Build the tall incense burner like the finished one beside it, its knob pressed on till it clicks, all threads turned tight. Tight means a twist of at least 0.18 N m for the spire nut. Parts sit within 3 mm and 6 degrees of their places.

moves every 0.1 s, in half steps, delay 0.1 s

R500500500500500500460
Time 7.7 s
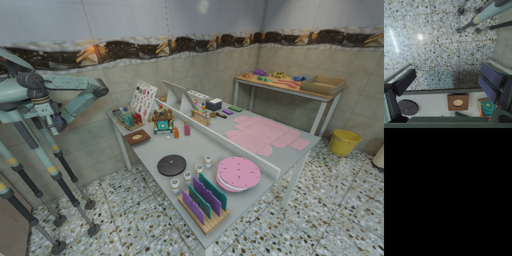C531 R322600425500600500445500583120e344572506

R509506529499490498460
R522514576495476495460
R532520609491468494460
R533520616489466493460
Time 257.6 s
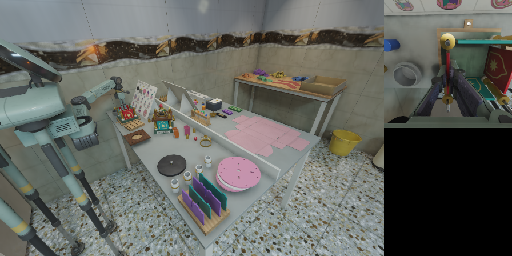C531 R336642589500600500560500420004e304599507

hold
R500500500500500500512
hold
hold
hold
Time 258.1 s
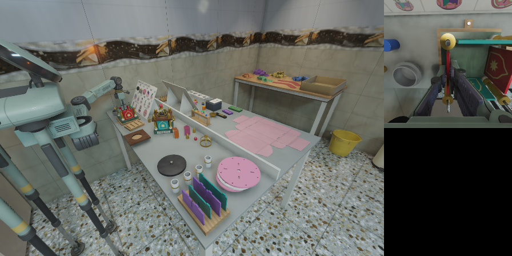C531 R336642589500600500560500420009e304599507

hold
hold
R500474498
R503430495
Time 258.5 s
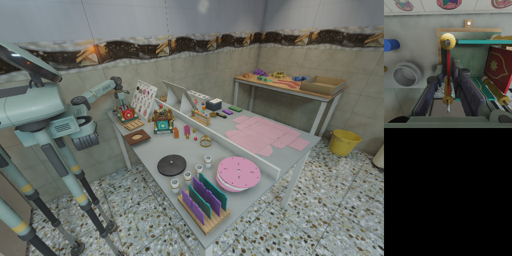C531 R336642589500600500560500420018e304599507

R513412481
R525428459
R537464435500500502534
R550490416
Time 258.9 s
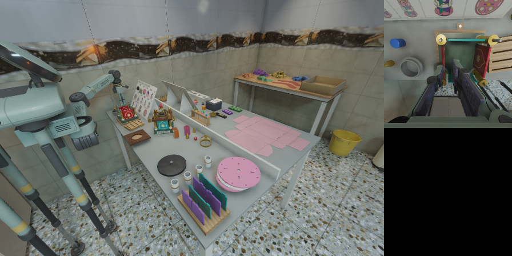C531 R339627585500600501560501420018e304592505

R560504402
R561510398
R561510398
R563510396
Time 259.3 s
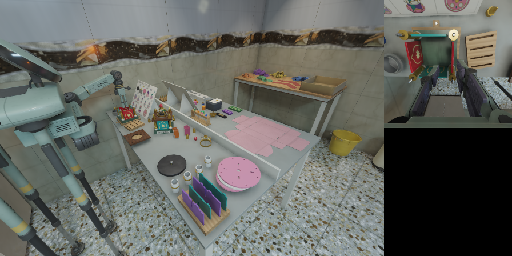C531 R351626565499600502560502420040e295590498

R564510394
R561510396
R561508398497500497500
R561508398
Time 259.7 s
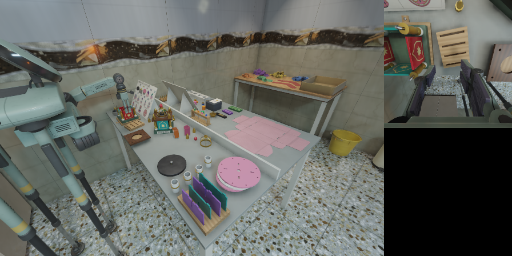C531 R364628542499600502560502420052e291588494

R563510396
R563510398
R563508398
R563508396
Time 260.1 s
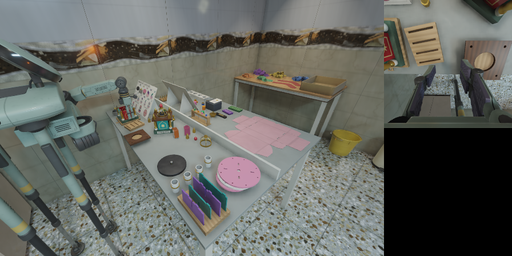C531 R377630521499600501560501420052e292585493

R563510398e541502533
R564510394e553510544
R557516405e555496535
R553524414498498500500e559502537
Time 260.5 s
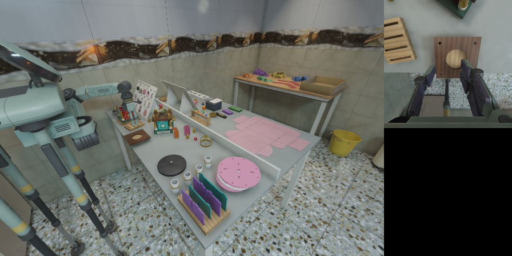C531 R390632498499600501560501420052e301583499

R542544432e553526544
R524568461e532536535
R513574481e515530522
R506560493
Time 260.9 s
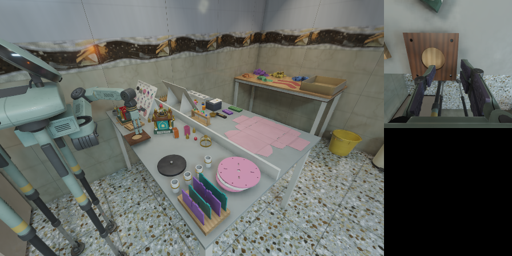C531 R399641484499600501560501420052e312586507

R500534498
R500514500499500498500
hold
R500500500
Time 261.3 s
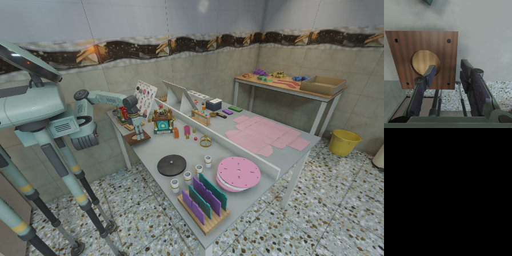C531 R399650483500600500560500420052e313589508

hold
R498510500
R499528498
R500536498
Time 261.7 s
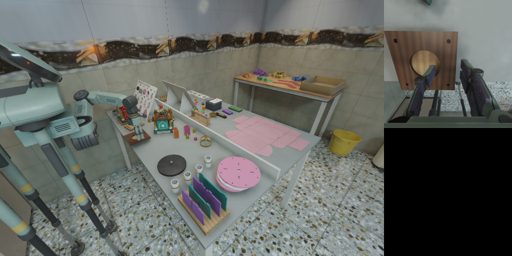C531 R399651483500600500560500420052e312590508

R502526500
R500514500500500500476
R500506500
R500504500
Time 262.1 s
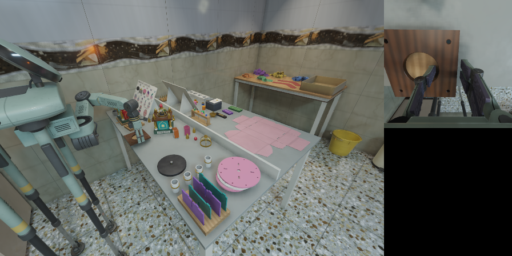C531 R399657482500600500560500420052e313592509

hold
hold
hold
hold
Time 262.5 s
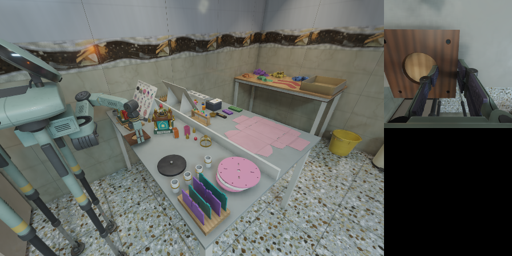C531 R399657482500600500560500420038e313592509

hold
R500450500
R498402501
R490394514
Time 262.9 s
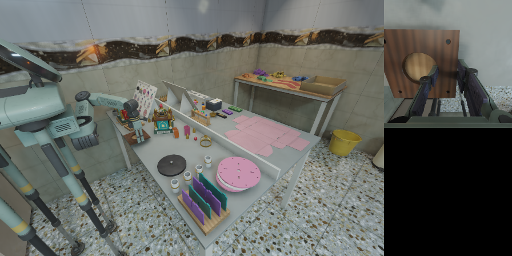C531 R399653482500600500560499420037e312591509

R481410532
R468436560
R457454582
R447468594
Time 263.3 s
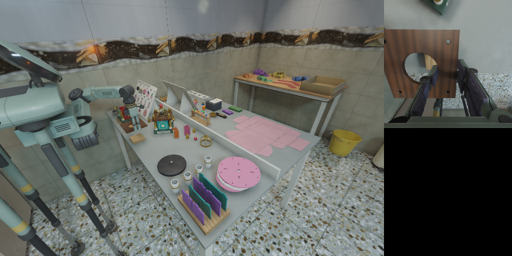C531 R395634489501600500560499420037e307586504

R444474601
R443476603e462498472
R445478602e470486472
R443476603e478492480
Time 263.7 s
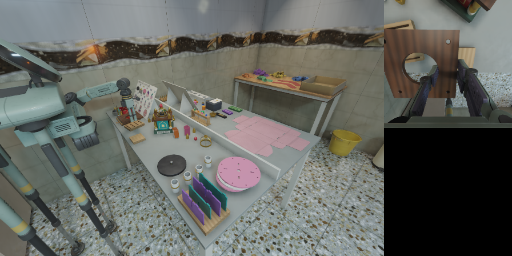C531 R384628511501600499560499420037e297590499

R443476603
R443476603e493482486
R444476601e500472485
R443474603e507484498
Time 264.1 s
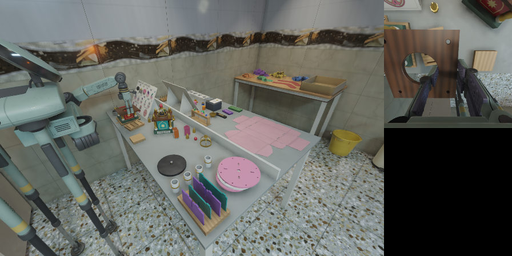C531 R372623533501600498560498420037e294588496

R443476603e516494510
R446480600
R449486594
R460508577
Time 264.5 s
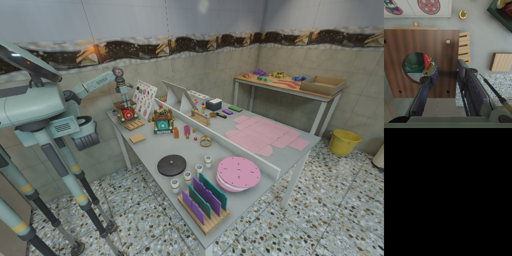C531 R360618555501600498560498420037e297586497

R470530554
R484540529
R495538511
R501522502
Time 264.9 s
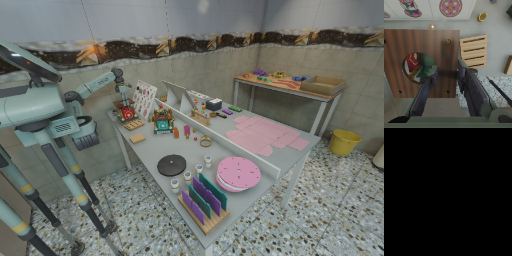C531 R353623567500600499560499420037e299589500

R500508500
R500500500
hold
hold
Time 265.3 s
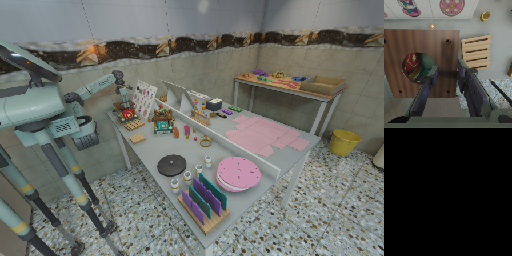C531 R353626567500600500561500420037e298591500

R500504500
R500508500
R500512500
R500510500
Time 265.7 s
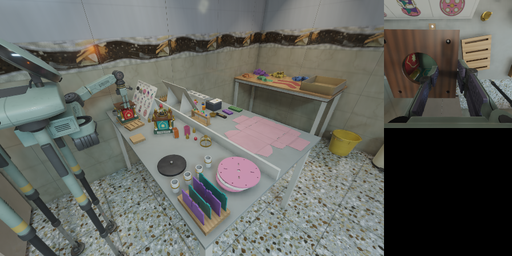C531 R353627567500600500560500420037e298591501

R500510500
R500510500
R500512500
R500512500
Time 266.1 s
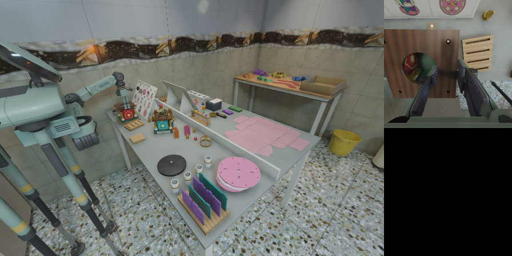C531 R353629567500600500561500420037e297592501

R500510500
R500510500
R500510500
R500508500
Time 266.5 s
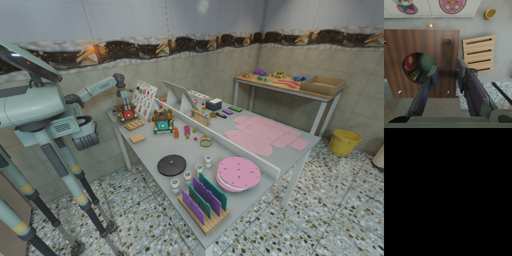C531 R353632567500600500560500420037e297594501

R500506500
hold
hold
hold
R500500500500502500514
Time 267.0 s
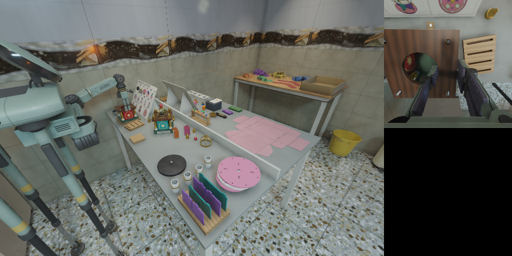C531 R353633567500600500560500420037e296594501

hold
hold
hold
hold
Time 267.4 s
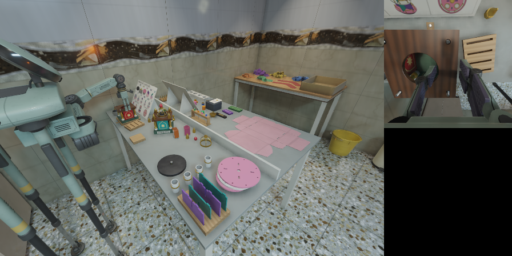C531 R353633567500600500560500420052e296594501

hold
R500482498
R503436497
R513406491500498500500
